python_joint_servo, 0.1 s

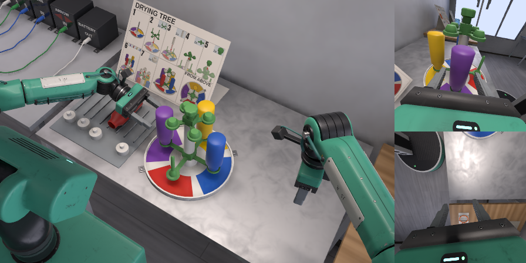R joints 137 57 -125 110 -66 89 125, 512 -331 331, -1 -1 -100, 99 17 -1, 60. L joints 63 54 -77 87 -26 56 -94, 618 180 147, 0 -97 -25, -100 0 -1, 70. Torso joints 584. Base. Camera -48 -359 1141, 54 31 -78, 54 -84 4
right.servo_j([2.395, 1.000, -2.185, 1.928, -1.152, 1.549, 2.190])
right.gripper.move(0.060)
left.servo_j([1.098, 0.936, -1.349, 1.510, -0.455, 0.976, -1.636])
left.gripper.move(0.070)
torso.move(0.584)
base.move(0.000, 0.000, 0.000)

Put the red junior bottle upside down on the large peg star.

left.servo_j([1.131, 0.981, -1.374, 1.531, -0.482, 0.959, -1.541])
